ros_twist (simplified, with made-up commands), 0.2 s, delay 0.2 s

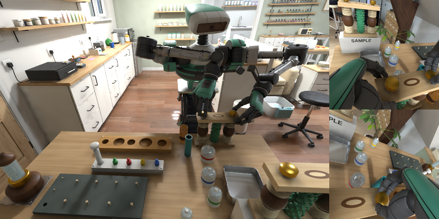R 534 -51 172, 1 0 -100, 84 -54 0, 22, tips 15 28 124, 24 64 125, 5 65 125, -10 43 56, -22 42 51. L 535 76 152, 0 -71 -71, -100 1 -1, 52, tips 16 -12 124, 24 -80 125, 6 -79 125, -10 -43 56, -22 -42 51. Base. Camera 1111 -194 530, -86 -4 -51, -3 100 -2

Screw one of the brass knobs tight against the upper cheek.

right_twist: {linear: {x: -0.003, y: -0.001, z: -0.006}, angular: {x: 0.04, y: 0.01, z: -0.99}}
right_gripper: {position: 0.007}
right_thumb: {thumb_x: 0.000, thumb_y: 0.000, thumb_z: 0.000}
right_index: {index_x: 0.000, index_y: 0.000, index_z: 0.000}
right_middle: {middle_x: 0.000, middle_y: 0.000, middle_z: 0.000}
right_ring: {ring_x: 0.000, ring_y: 0.000, ring_z: 0.000}
right_little: {little_x: 0.000, little_y: 0.000, little_z: 0.000}
left_twist: {linear: {x: 0.000, y: 0.000, z: 0.000}, angular: {x: 0.00, y: 0.00, z: 0.00}}
left_gripper: {position: 0.037}
left_thumb: {thumb_x: 0.000, thumb_y: 0.000, thumb_z: 0.000}
left_index: {index_x: 0.000, index_y: 0.000, index_z: 0.000}
left_middle: {middle_x: 0.000, middle_y: 0.000, middle_z: 0.000}
left_ring: {ring_x: 0.000, ring_y: 0.000, ring_z: 0.000}
left_little: {little_x: 0.000, little_y: 0.000, little_z: 0.000}
cmd_vel: {linear: {x: 0.000, y: 0.000}, angular: {z: 0.00}}
